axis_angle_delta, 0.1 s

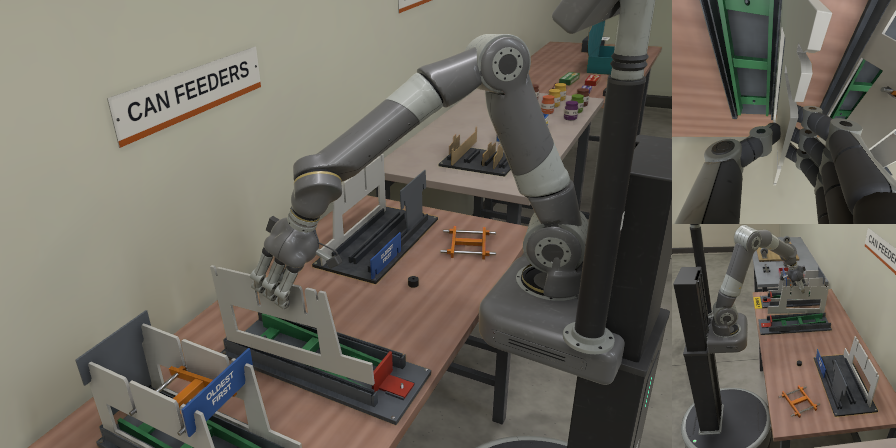R 514 373 1034, 37 14 -92, -14 99 10, 0, tips 0 -15 175, 30 9 177, 0 9 178, -30 8 177. Base. Camera -256 1161 1748, 54 -70 -46, -81 -58 -7

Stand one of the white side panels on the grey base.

position: 0.0 0.0 -0.3; rotation: -0.02 0.01 -1.00 0.5; gripper: 0.0; thumb: 0.0 2.6 -1.4; index: 0.0 -1.7 -0.8; middle: 0.0 -1.5 -0.7; ring: 0.0 -1.7 -0.8
base: 0.0 0.0 0.0
